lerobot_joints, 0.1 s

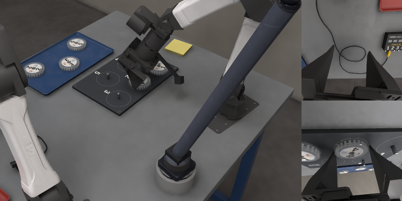R joints 25 -7 137 21 89 0, 331 -174 25, 45 22 -86, -42 91 1, 75. L joints 1 26 75 81 89 -4, 398 294 111, -3 -2 -100, 9 100 -2, 75. Camera -387 476 793, 54 -52 -66, -67 -74 4
{"right_j1.pos": 24.5, "right_j2.pos": -7.5, "right_j3.pos": 136.7, "right_j4.pos": 20.5, "right_j5.pos": 89.3, "right_j6.pos": -0.1, "right_grip.pos": 100, "left_j1.pos": 0.9, "left_j2.pos": 26.5, "left_j3.pos": 74.6, "left_j4.pos": 80.8, "left_j5.pos": 88.7, "left_j6.pos": -4.3, "left_grip.pos": 100}

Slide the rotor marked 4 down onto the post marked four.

{"right_j1.pos": 24.5, "right_j2.pos": -7.5, "right_j3.pos": 136.7, "right_j4.pos": 20.1, "right_j5.pos": 89.3, "right_j6.pos": -0.1, "right_grip.pos": 91, "left_j1.pos": 0.9, "left_j2.pos": 26.5, "left_j3.pos": 74.6, "left_j4.pos": 80.8, "left_j5.pos": 88.7, "left_j6.pos": -4.3, "left_grip.pos": 100}
